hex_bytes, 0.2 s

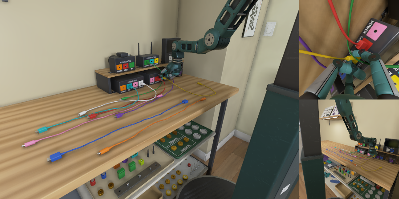R 105 336 1074, -44 75 49, -50 -66 56, 28, tips 0 30 107, 17 10 152, -16 9 152. Base. Camera 370, 0 42 91, 100 -1 0

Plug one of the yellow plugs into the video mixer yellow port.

800800800800800800D13800800800800800800800800800800800800
